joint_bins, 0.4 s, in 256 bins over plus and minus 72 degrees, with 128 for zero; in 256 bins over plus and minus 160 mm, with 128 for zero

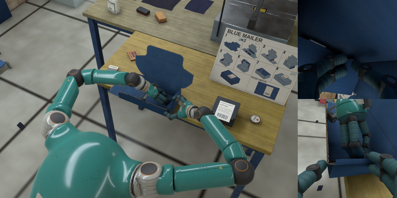R joints 106 89 -73 118 122 -31 34, 533 -98 871, 27 78 -56, 94 -9 33, 69, tips 0 -43 146, 12 43 147, -12 44 145. L joints 102 54 -60 106 -110 48 122, 595 -48 831, 39 -66 -64, 76 63 -19, 6, tips 0 15 145, 12 -9 145, -12 -7 143. Torso joints 297. Base. Camera -269 -467 1976, 55 34 -77, 52 -86 -1

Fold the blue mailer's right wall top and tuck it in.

128 127 129 127 129 126 126 155 128 123 128 128 131 128 128 133 128 129 125 128 126 127 129 129 49 128 128 128 128 125 128 128 122 130 128 128 128 128
